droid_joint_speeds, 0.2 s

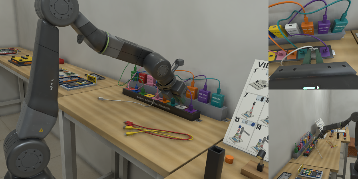R joints 10 22 87 16 28 -21, 635 -135 67, 71 1 -71, 1 -100 0, 15. Torso joints 226. Base. Camera -130 -672 385, 65 70 -29, 74 -67 4

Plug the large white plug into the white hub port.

[-0.01, 0.03, 0.05, 0.03, -0.07, -0.03, 1.00, 0.000, 0.000, 0.000, 0.00]
